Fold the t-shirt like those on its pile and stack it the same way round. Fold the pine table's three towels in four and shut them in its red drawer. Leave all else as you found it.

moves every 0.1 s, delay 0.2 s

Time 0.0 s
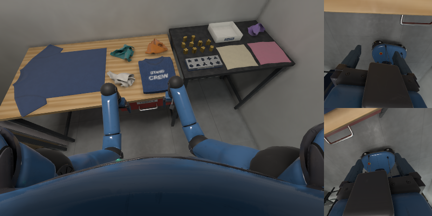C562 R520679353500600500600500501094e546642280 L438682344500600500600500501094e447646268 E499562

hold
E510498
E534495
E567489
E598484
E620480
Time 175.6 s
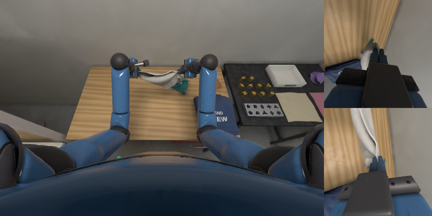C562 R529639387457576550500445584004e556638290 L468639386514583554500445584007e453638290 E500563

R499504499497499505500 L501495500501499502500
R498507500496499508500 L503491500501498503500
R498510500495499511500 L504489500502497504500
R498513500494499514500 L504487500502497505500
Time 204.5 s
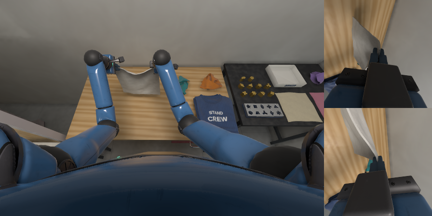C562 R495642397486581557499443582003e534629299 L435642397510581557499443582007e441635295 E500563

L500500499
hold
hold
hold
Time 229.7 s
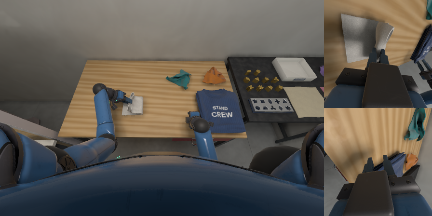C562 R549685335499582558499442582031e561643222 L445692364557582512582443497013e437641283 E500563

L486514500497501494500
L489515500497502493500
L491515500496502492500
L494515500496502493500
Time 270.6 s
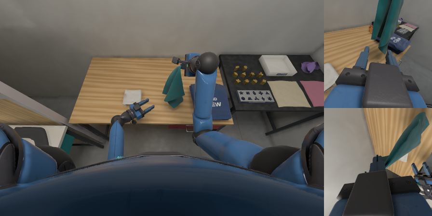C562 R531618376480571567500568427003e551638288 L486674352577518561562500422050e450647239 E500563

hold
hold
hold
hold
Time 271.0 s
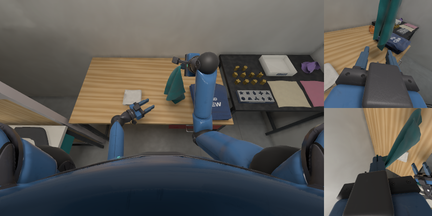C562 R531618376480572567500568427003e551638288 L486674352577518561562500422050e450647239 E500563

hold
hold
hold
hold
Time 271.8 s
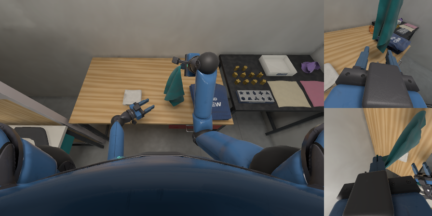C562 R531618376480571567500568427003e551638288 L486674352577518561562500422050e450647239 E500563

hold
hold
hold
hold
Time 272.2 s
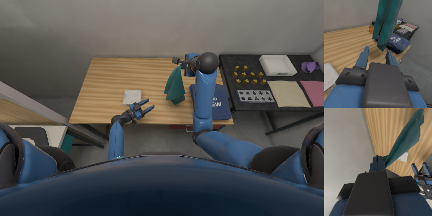C562 R531618376480572567500568427003e551638288 L486674352577518561562500422050e450647239 E500563

hold
hold
hold
hold
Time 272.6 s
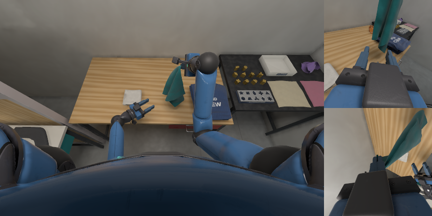C562 R531618376480571567500568427003e551638288 L486674352577518561562500422050e450647239 E500563

hold
hold
hold
hold
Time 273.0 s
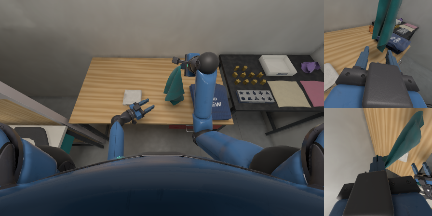C562 R531618376480571567500568427003e551638288 L486674352577518561562500422050e450647239 E500563

hold
hold
hold
hold
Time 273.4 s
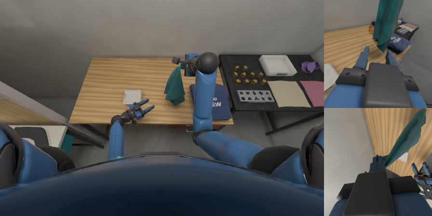C562 R531618376480571567500568427003e551638288 L486674352577518561562500422050e450647239 E500563

hold
hold
hold
hold
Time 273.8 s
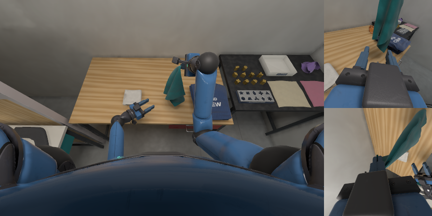C562 R531618376480571567500568427003e551638288 L486674352577518561562500422050e450647239 E500563

hold
hold
hold
hold
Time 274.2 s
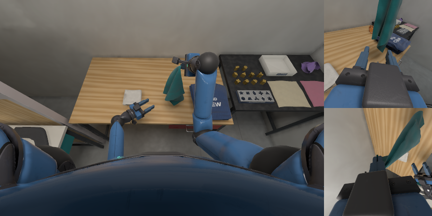C562 R531618376480571567500568427003e551638288 L486674352577518561562500422050e450647239 E500563

hold
hold
hold
hold
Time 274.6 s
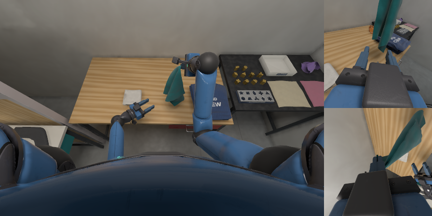C562 R531618376480571567500568427003e551638288 L486674352577518561562500422050e450647239 E500563

hold
hold
hold
hold
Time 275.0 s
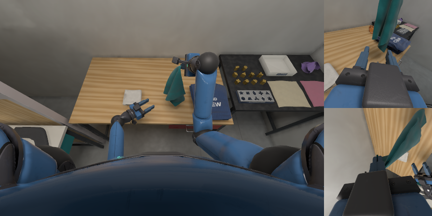C562 R531618376480571567500568427003e551638288 L486674352577518561562500422050e450647239 E500563

hold
hold
hold
hold
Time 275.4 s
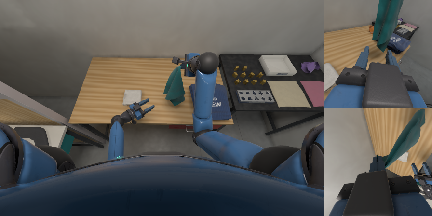C562 R531618376480571567500568427003e551638288 L486674352577518561562500422050e450647239 E500563

hold
hold
hold
hold
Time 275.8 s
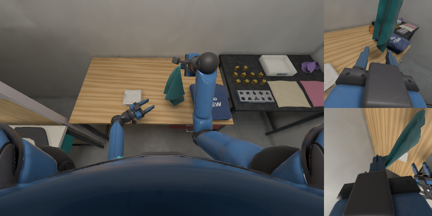C562 R531618376480571567500568427003e551638288 L486674352577518561562500422050e450647239 E500563

hold
hold
hold
hold
hold
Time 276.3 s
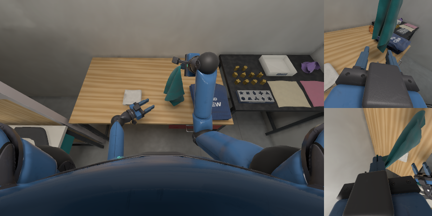C562 R531618376480571567500568427003e551638288 L486674352577518561562500422050e450647239 E500563

hold
hold
hold
hold
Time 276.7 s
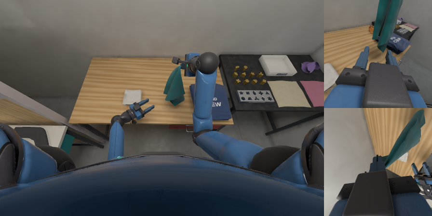C562 R531618376480571567500568427003e551638288 L486674352577518561562500422050e450647239 E500563

hold
hold
R498500500500501500500 L501502499499499501500
R496500501501503500500 L502506497498498502500
R494500502501506500500 L504510495497498504500
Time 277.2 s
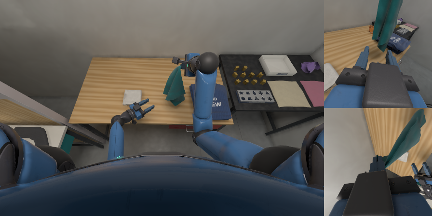C562 R531618376480571567500568427003e550638288 L486674352577518561562500422050e450647238 E500563

R492500502501508500500 L505512495495497505500
R491499503501509500500 L506515494494496506500
R490499504502510500500 L506516493494495507500
R490500504502510500500 L506515493493495507500
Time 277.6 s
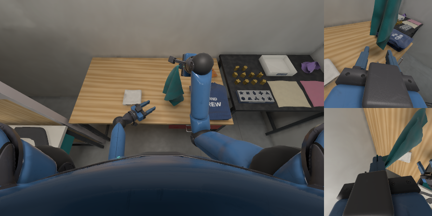C562 R528618377486571570492569428003e547638288 L488679351573527563566500424050e450646235 E500563

R490500503502510500500 L506514493493495507500
R491500503502511501500 L506512495493495507500
R492500503502511501500 L506510497494495506500
R492500503501510500500 L506508498495495505500
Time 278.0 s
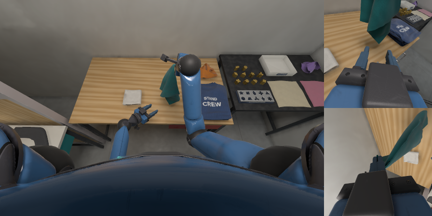C562 R523618379498568573481571432003e542638287 L491685347564541565571499430050e448646231 E500563

R493500503501509500500 L505506499495493504500
R493500503502508501500 L505503500497491503500
R493500502502507501500 L505502501499490501500
R494499502501506500500 L504501501499489500500
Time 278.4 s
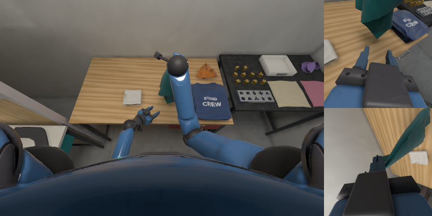C562 R520618380508567574471572437003e538637288 L493689347554550567578500437050e445645230 E500563

R494499502501506500500 L504501501499489500500
R494500502501506500500 L504501501500490500500
R494500502501506500500 L504502501500490500500
R495500502501507500500 L504502501499489500500
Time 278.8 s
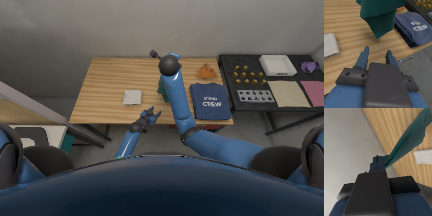C562 R517618382515566574465573442003e535636289 L495689348542552575587500451050e441645231 E500563

R495500502501507501500 L504501501499489500500
R495500502501507501500 L504500501500489500500
R495500501501507500500 L503500501500489500500
R494499501501506500500 L503501501499489500500
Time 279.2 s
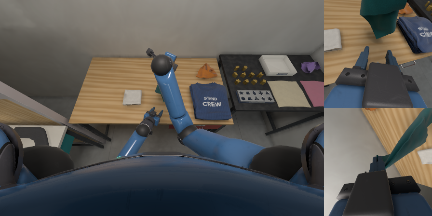C562 R515618383523565573459574447003e532634290 L497690348530552580594500465050e439646234 E500563

R494499502501506500500 L503501501499489500500
R495500502501507500500 L504500501499489500500
R494500502502507500500 L504500501500490500500
R494500503502507501500 L504499501502491501500
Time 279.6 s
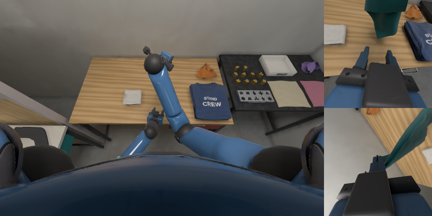C562 R512618384530564571454575452003e528632291 L499690348516553583598500482050e440646239 E500563

R494501503501507501500 L504498502505492501500
R493500502501508500500 L505496503507493500500
R493500502501508500500 L505495504508493500500
R493500502501508500500 L505494506508493501500
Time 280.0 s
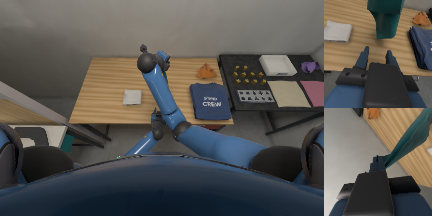C562 R509619385538563568448575459003e524629293 L500690349504548587600501495050e443647243 E500563

R492499503502509501500 L505493507508494501500
R492500503502509501500 L506491507509494500500
R493500503501508500500 L505491508509493500500
R492500503501508500500 L506490509508493501500
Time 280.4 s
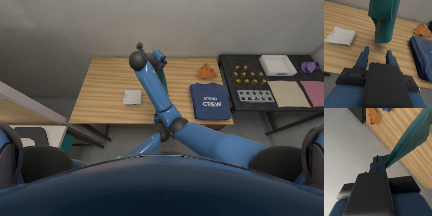C562 R506619386546561564443576468003e520625296 L503687352494537593600502506050e447648248 E500563

R492500502501508500500 L505490508508494501500
R493499502502507500500 L505491507507495500500
R494499502502506501500 L504492507506495500500
R495500502501505501500 L503493506505496501500
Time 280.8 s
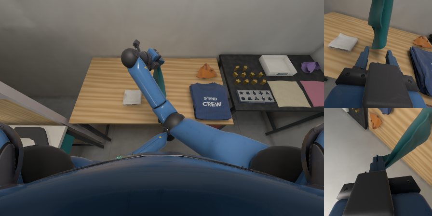C562 R503619387554560559440577477003e515621299 L505683356484524596599501516050e454647253 E500563

R497500501500504500500 L502495503504497501500
R498499500
L500499500
hold
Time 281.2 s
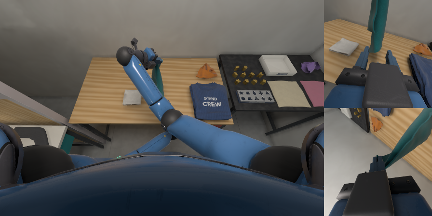C562 R501619388558560555438576482003e513618300 L506680358479517596598500521050e457647256 E500563

hold
hold
hold
hold
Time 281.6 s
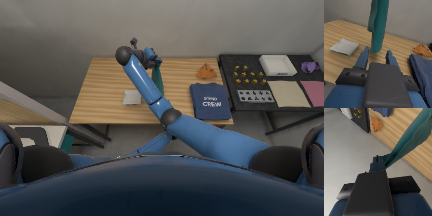C562 R501619388558560555438576482003e513618300 L506680358479517596598500521050e457647256 E500563

hold
hold
hold
hold
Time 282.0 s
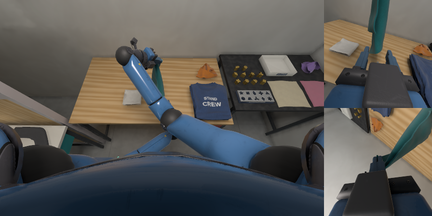C562 R501619388558560555438576482003e513618300 L506680358479517596598500521050e457647256 E500563

hold
hold
hold
hold
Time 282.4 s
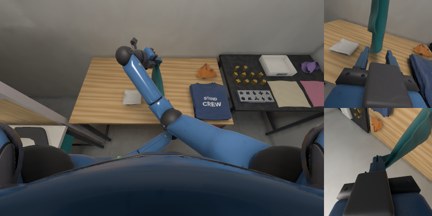C562 R501619388558560555438576482003e513618300 L506680358479517596598500521050e457647256 E500563

hold
hold
hold
hold
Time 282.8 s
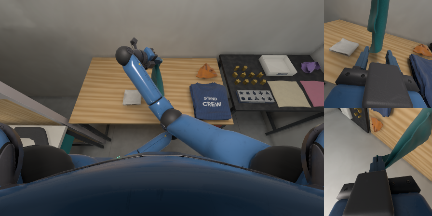C562 R501619388558560555438576482003e513618300 L506680358479517596598500521050e457647256 E500563

hold
hold
hold
hold
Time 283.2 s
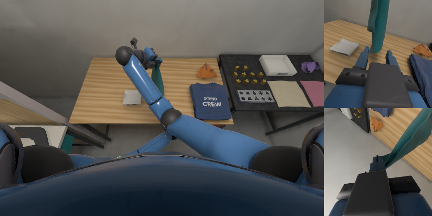C562 R501619388558560555438576482003e513618300 L506680358479517596598500521050e457647256 E500563

hold
hold
hold
hold
hold
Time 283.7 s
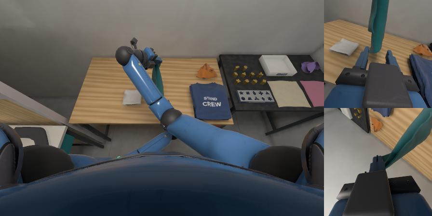C562 R501619388558560555438576482003e513618300 L506680358479517596598500521050e457647256 E500563

hold
hold
hold
hold
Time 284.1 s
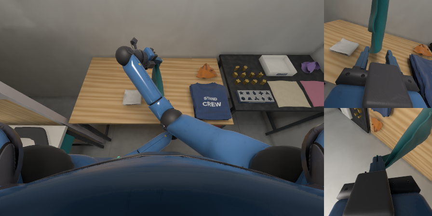C562 R501619388558560555438576482003e513618300 L506680358479517596598500521050e457647256 E500563

hold
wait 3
L500498502500499500500
L499496504500498500496
L497494507500497500500
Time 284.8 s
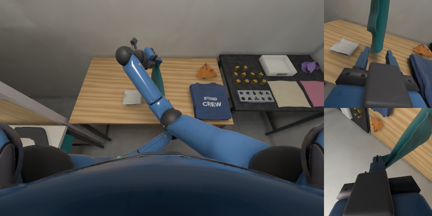C562 R501619388558560555438576482003e513618300 L506680358478517596598500522050e458647256 E500563

L496493510500496500493
L495492512500494500500
L495492513500494500492
L495493514500494500500
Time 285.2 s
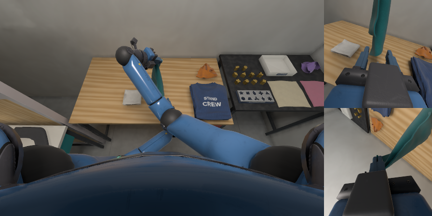C562 R501619388558560555438576482003e513618300 L505677362474517595596500527044e461646259 E500563

L494494514500494500500
L494495514500494499500
L493497513500494499497
L493499513500496500500
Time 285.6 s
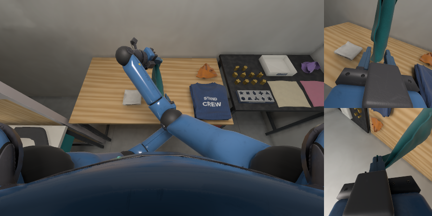C562 R501619388558560555438576482003e513618300 L502674368465517592593500536040e465645264 E500563

L493500514500497500500
L493500515500497500500
L493500514500497500500
L493501513
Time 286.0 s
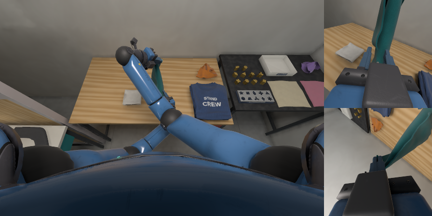C562 R501619388558560555438576482003e513618300 L499674375459517590591499542037e468643269 E500563

L494501511500498500500
L495500508
L497500505
L498500502
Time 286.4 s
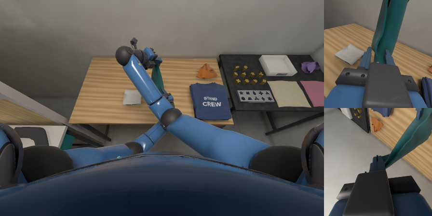C562 R501619388558560555438576482003e513618300 L496675380456517588589500545037e470642272 E500563

hold
hold
hold
hold
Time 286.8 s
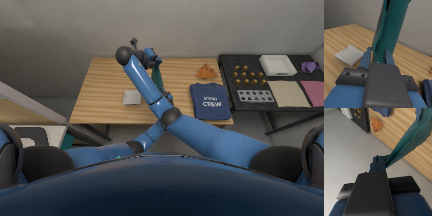C562 R501619388558560555438576482003e513618300 L496675381456517588589500545037e470642273 E500563

hold
hold
hold
L500500500500499500497
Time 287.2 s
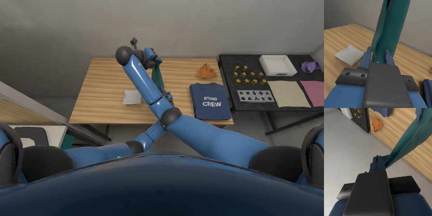C562 R501619388558560555438576482003e513618300 L496675381456517588589500545037e470642273 E500563

L500500500500499500496
hold
hold
L500499500500500500503
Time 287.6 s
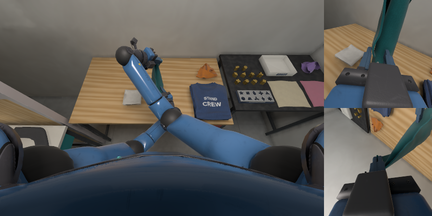C562 R501619388558560555438576482003e513618300 L496675381455517588589500546034e471642273 E500563

hold
hold
hold
hold
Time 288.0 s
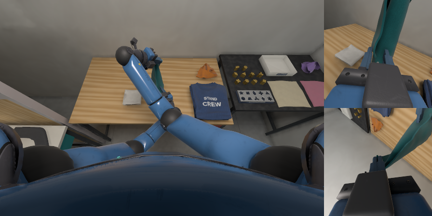C562 R501619388558560555438576482003e513618300 L496675381455517588589500546036e471642273 E500563

hold
hold
hold
hold
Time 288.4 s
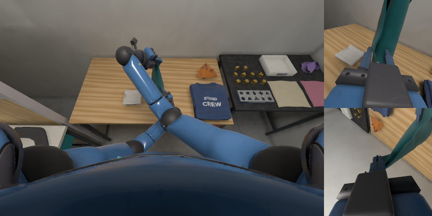C562 R501619388558560555438576482003e513618300 L496675381455517588589500546036e471642273 E500563

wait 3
L501500499
L502499498
L504499497500499500500
L505499497500497500500
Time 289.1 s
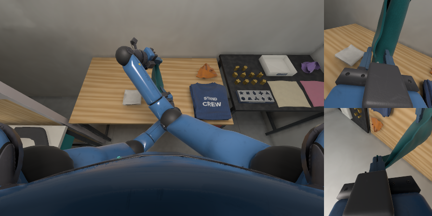C562 R501619388558560555438576482003e513618300 L496675381455517588589500546036e471642273 E500563

L505498497500497500500
L506498497500497500497
L504499496499497501500
L503499496500497501500
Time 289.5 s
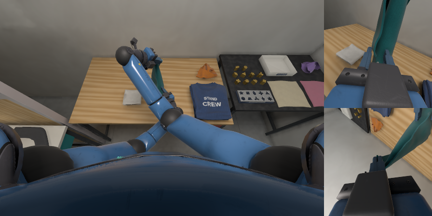C562 R501619388558560555438576482003e513618300 L498674380452517586587500549036e474641275 E500563

L502499495500497500500
L501499495500497500500
L501500496500497500500
L501500496500497500500
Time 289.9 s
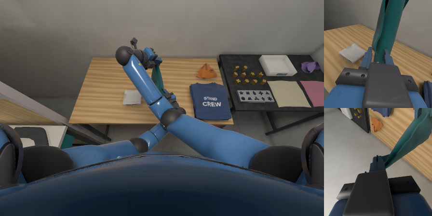C562 R501619388558560555438576482003e513618300 L499674378448517583585500553033e476640275 E500563

L500500495500497500500
L500500495500496500497
L500500496500496500500
L500500496500497500500
